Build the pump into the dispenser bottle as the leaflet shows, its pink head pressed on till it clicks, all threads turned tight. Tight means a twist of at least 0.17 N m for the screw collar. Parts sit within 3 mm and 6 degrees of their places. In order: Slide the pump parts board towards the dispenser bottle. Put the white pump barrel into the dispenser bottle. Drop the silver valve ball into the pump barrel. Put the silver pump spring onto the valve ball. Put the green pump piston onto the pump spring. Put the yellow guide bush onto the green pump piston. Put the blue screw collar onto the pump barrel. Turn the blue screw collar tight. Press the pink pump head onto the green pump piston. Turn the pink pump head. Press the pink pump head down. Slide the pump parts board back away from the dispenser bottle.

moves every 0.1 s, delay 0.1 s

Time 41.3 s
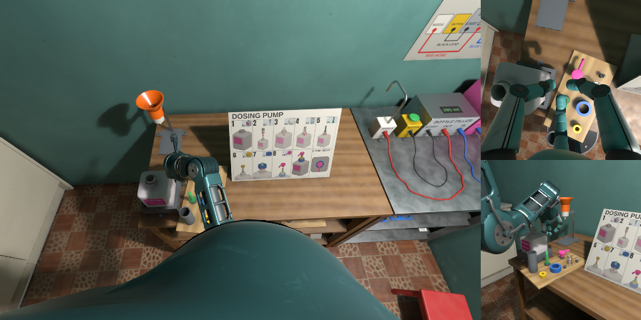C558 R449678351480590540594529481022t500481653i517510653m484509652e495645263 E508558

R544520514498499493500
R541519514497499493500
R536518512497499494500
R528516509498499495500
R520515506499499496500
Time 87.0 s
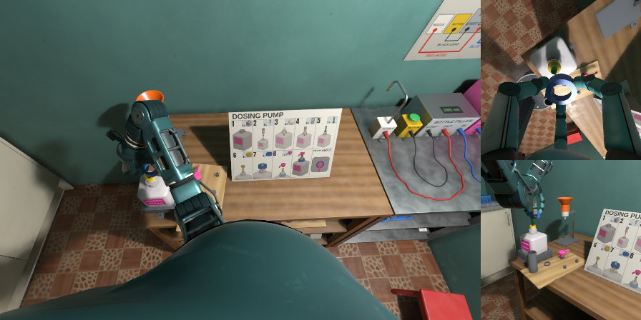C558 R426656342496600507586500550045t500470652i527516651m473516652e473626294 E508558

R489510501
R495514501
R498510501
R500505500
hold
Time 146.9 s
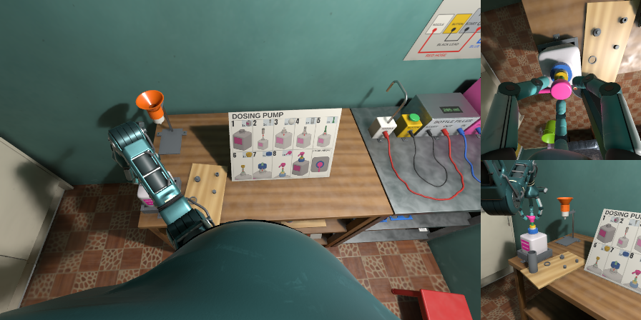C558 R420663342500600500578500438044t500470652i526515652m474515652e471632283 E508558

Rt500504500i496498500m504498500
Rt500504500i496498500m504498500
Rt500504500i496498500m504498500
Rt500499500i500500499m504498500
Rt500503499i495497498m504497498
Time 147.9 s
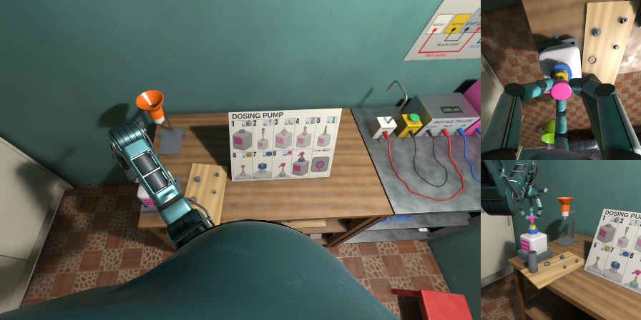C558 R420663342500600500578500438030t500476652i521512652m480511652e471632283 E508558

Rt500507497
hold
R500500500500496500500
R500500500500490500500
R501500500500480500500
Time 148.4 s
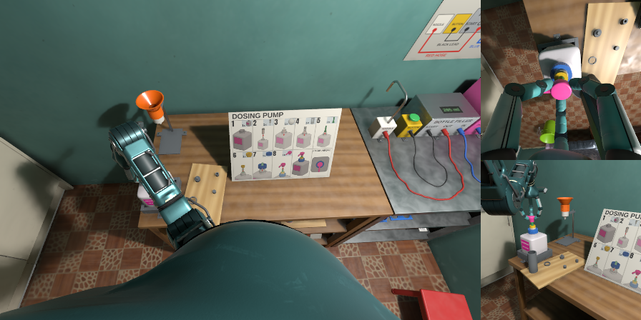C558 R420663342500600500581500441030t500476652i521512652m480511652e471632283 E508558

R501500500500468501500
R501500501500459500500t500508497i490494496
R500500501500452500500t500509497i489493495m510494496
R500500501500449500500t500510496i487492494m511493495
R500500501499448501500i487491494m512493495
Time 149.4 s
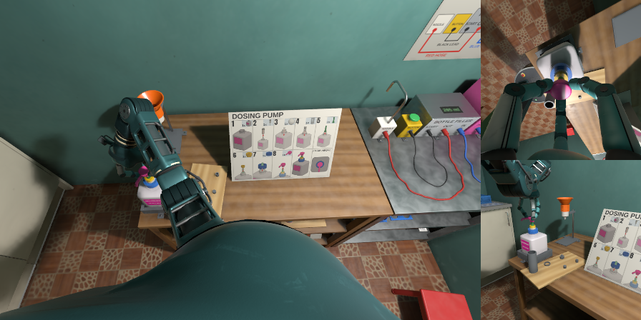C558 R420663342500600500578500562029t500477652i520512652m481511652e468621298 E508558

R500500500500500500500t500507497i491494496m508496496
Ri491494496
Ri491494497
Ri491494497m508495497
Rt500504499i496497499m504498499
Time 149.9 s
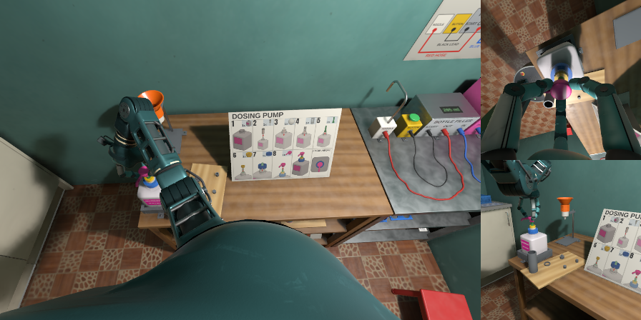C558 R420663342500600500578500563030t500477652i521512652m480511652e468620298 E508558

Rt500499500i500500499m500500501
Ri501500500m499500500
Rt500498500i501501500m499501500
Rt500498500i502501500m498501499
Rt500497500m498501500
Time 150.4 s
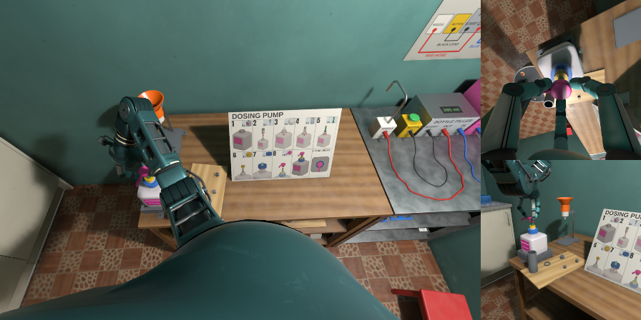C558 R420663342500600500578500563034t500474652i522513652m479512652e468620298 E508558

Rt500496500i504502500m496502500
Rm496502500
Rt500498500
Rt500499500m498501500
hold
hold
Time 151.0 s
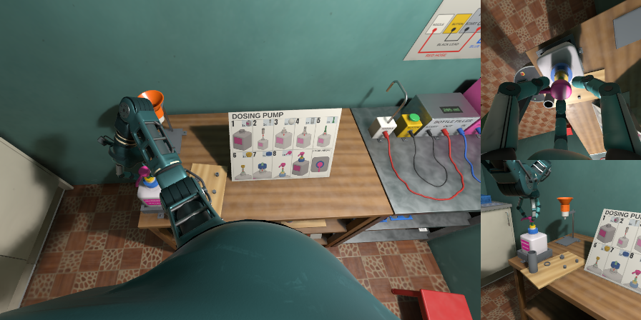C558 R420663342500600500578500562044t500470652i526515653m474515652e468620298 E508558

R500499501500506500500
R500499501500512500500
R501500500500521500500
R501500500500527500500
R500500499500526500500
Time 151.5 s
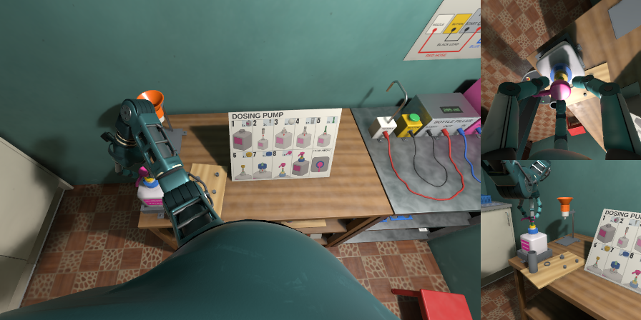C558 R420663342500600500589500545044t500470652i526515653m474515652e469622296 E508558

R500500499501519500500
R500500500501511500500
hold
hold
hold
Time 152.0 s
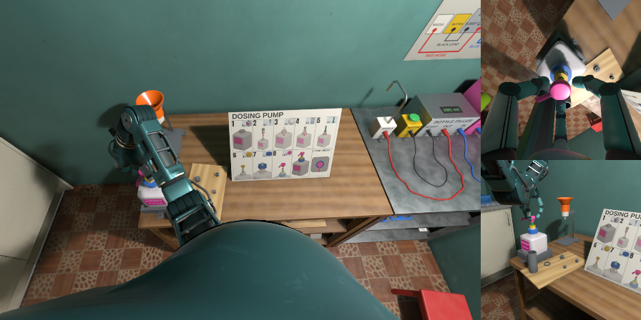C558 R420663342500600500598500522044t500470652i526515653m474515652e471626293 E508558

Rt500505500i496497500m503498500
hold
Ri496497500m503498500
Rt500505500i495497500m503498500
Rm503498500
R500500500t500505500i495497500m503498500
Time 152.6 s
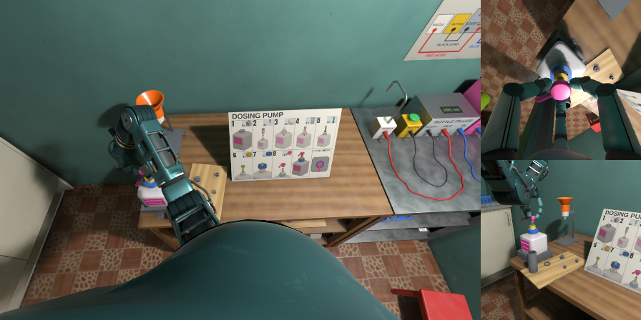C558 R420663342500600500597500522034t500475652i521512653m477513652e471626293 E508558

Rt500502499i496498498m502499499
Rt500506497i491495496m508496497
Rt500510495i487492493m513493494
Rt500511495i486492493m513492494
Rt500510496
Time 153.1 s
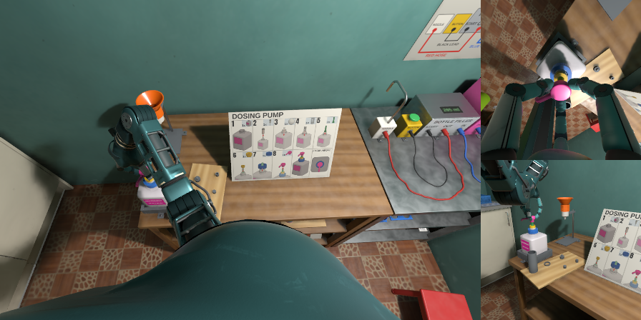C558 R420663342500600500597500522029t500478652i519511652m479512652e471626293 E508558

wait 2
R500500500500492500500
R500500500500484501500
R500500500499478501500
R500500500499476500500
R500500500500483500500
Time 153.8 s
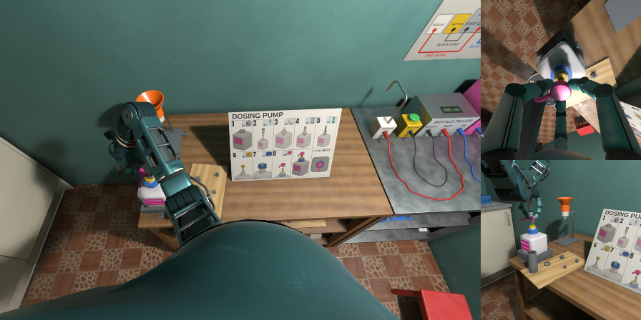C558 R420663342499600500590501544029t500478652i519511652m479512652e470624295 E508558

R500500500500493500500
hold
Rt500508497i489494495m511494496
Rt500506498i491495496m508495497
R500500501
R499500502500500499500m509495496
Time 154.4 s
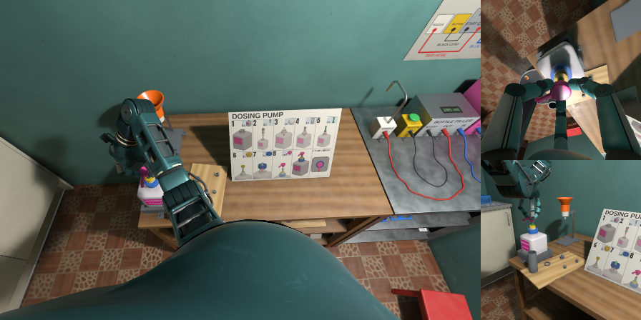C558 R420663342499600500585501553030t500477652i519511652m479512652e469622297 E508558

Rt500507497
hold
hold
Rt500505498i493496497m506496497
Rt500502499i498499499m502499499
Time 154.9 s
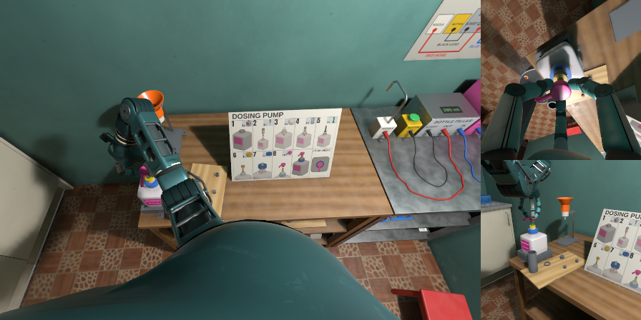C558 R420663342500600500585500553030t500477652i519511652m479512652e468621297 E508558

Rt500499500i501500500m499500500
Rt500499500
Rt500498500i501501500m499501500
Rt500498500i502501500m498501500
Rt500496500i504502500m496502500
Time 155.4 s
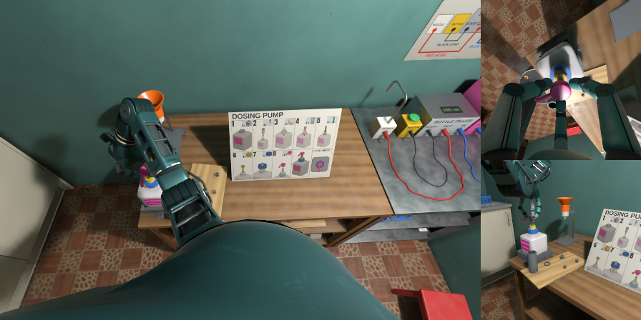C558 R420663342500600500585500553034t500475652i521512653m477513652e468621297 E508558

Ri504503500m497502500
Rt500497500m499501500
hold
hold
hold
R500489500t500494500i505503500m495503500
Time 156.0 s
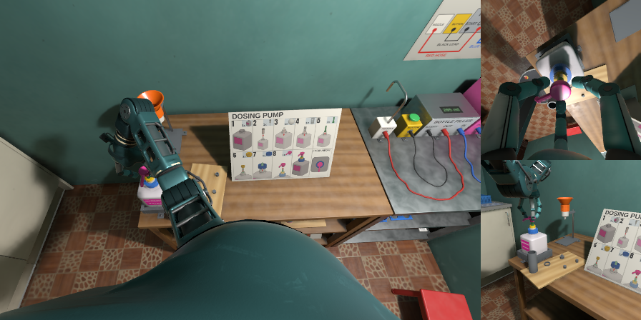C558 R420663342500600500585500553043t500471652i526515653m474515652e468621297 E508558

R501479499501500501500t500489500i509505500m491505500
R506474496505503504500
R513479490508507507500
R524491480509509509500
R532502473510509510500
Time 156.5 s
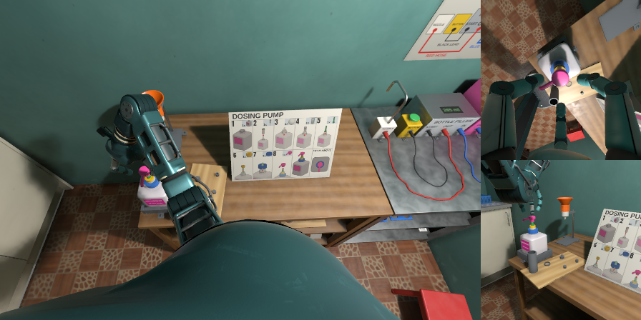C558 R423653340494599508588502548063t500460652i534520653m466520652e471625295 E508558

R537510469510510510500
R536513469509510511500
R534514472506509512500
R532514474505508513500
R529513477504508513500
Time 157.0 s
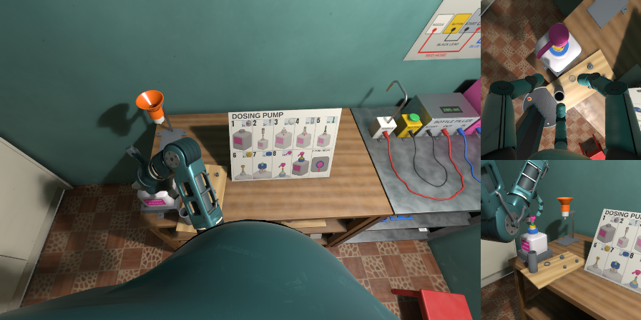C558 R440658326477594525593514534063t500460652i534520653m465520652e489643270 E508558

R525512480503507511500
R520509484502505509500
R516507487502504506500
R509505492501503504500
R504503497501502503500
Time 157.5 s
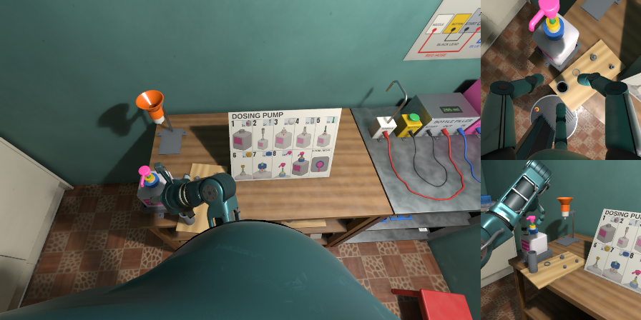C558 R451663317465588533593528526063t500460652i534520653m465520652e500647247 E508558

hold
hold
hold
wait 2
R500502500
R500507500e500507501
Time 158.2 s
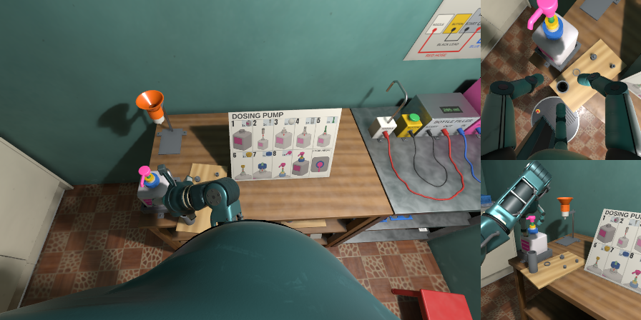C558 R451663317463587533592530525063t500460652i534520653m465520652e501647244 E508558

R500514500e500515501
R500521499e500521501
R500525500e500522499
R500528500e500522498
R501525500e500522499
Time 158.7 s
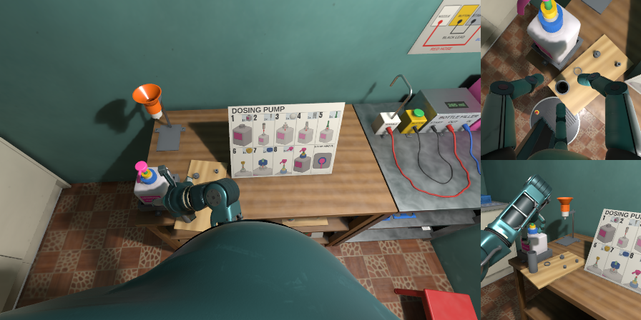C558 R451665317463587533592530525063t500460652i534520653m465520652e501646243 E508558

R501524500e500522500
R500522500e500522500
R500522500e500522501
R500522500e500522501
R500522500e500522501
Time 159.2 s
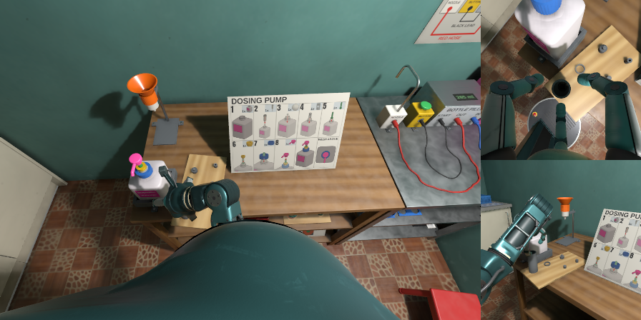C558 R451665317463587533592530525063t500460652i534520653m465520652e501646243 E508558

R500521500e500522501
R500521500e500522501
R500519500e500522502
R500513500e499520503
hold
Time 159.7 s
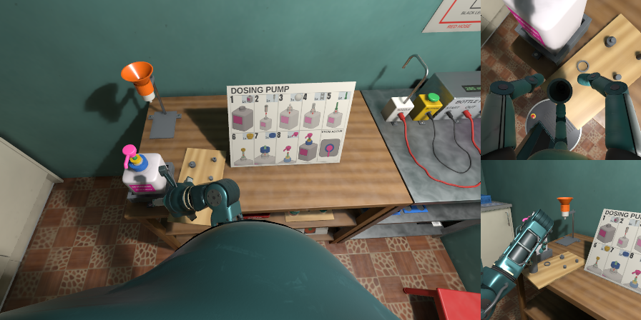C558 R451664317463587533592530525063t500460652i534520653m465520652e501646243 E508558

R500501500
hold
hold
hold
Rt500503500i497498500m502499500
Rt500505500i495497500m504498500
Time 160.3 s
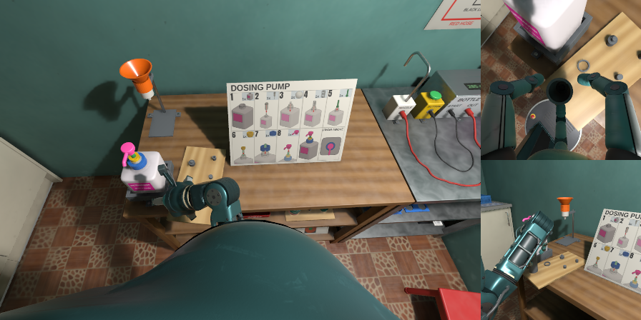C558 R451663317463587533592530525063t500460652i534520653m465520652e501647244 E508558

hold
Rt500505500i495497500m504498500
Rt500505500i495497500m504498500
Rt500505500i495497500m504498500
Rt500505500i495497500m504498500
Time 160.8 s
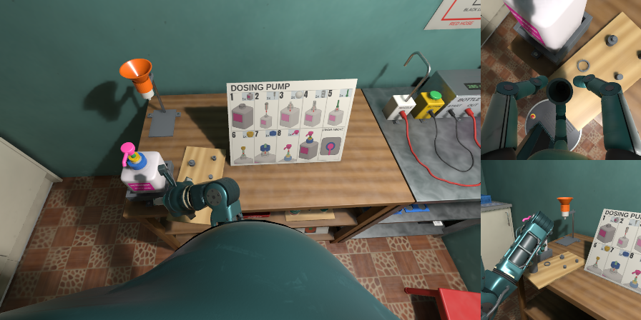C558 R451663317463587533592530525048t500468652i527516653m471517652e501647244 E508558

Rt500504500i495497500m504498500
Rt500505500i495497500m501500500
Rt500499500i495497500m499500500
R500500500t500505498i494496497m506496498
Rt500511496i487492493m515492495
Rt500513495i485491492m517490493
Rt500514494i483490491m517490492
Rt500512496i485492493m515491494
R500499500500500500500
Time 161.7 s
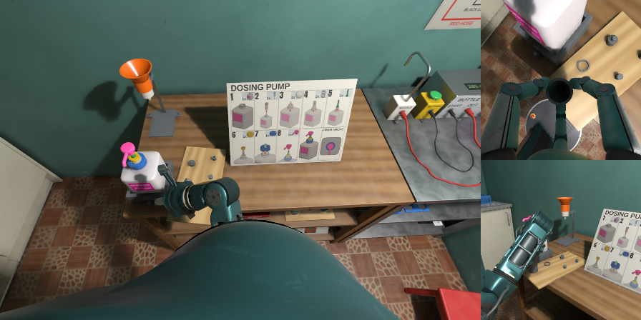C558 R451664317463587533592529525038t500472652i521512652m474515652e501647244 E508558

Rt500513495i483490491m517490493
Rt500514494m518489492
Rm518489492
Rm518489492
Ri482490491
R500499500
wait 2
R500499501
R501499507500499501500
R502500514500498500500t500515494i481489490m519488492
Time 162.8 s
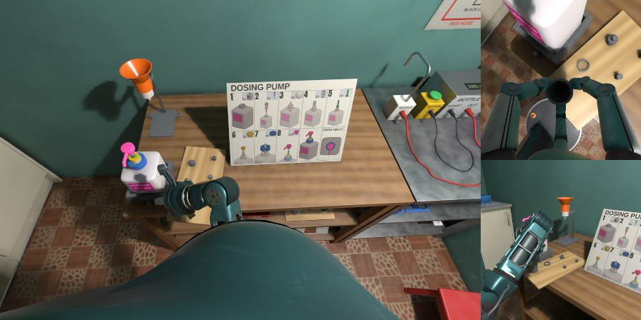C558 R451663317464587533592529525038t500473652i521512652m474515652e501647244 E508558

R504500522501497500500t500517493i479488488m521487490
R504500527501496500500m521487490
R505499530501495501500m521487490
R505499529500495501500m521487490
R505500528500496500500
